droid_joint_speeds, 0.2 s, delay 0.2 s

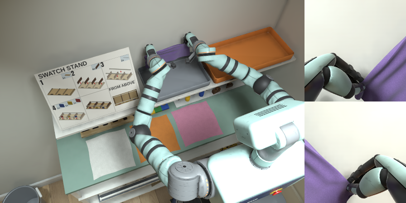R joints 64 22 -39 79 24 -77 76, 676 -59 507, 57 0 -82, 82 0 57, 0, tips 11 33 104, 18 44 105, 3 43 105. L joints 56 26 -28 84 26 -75 64, 676 135 505, 57 0 -82, -82 0 -57, 0, tips 13 -29 104, 18 -40 105, 4 -41 105. Torso joints 454. Base. Camera -154 376 1449, 51 -15 -85, -34 -94 -4

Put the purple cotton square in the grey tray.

[0.00, -0.03, -0.04, -0.13, -0.08, 0.14, -0.01, 1.00, 0.000, 0.000, 0.000, 0.000, 0.000, 0.000, 0.000, 0.000, 0.000, -0.01, -0.02, -0.04, -0.13, -0.09, 0.16, -0.01, 1.00, 0.000, 0.000, 0.000, 0.000, 0.000, 0.000, 0.000, 0.000, 0.000, 0.000, 0.000, 0.000, 0.00]
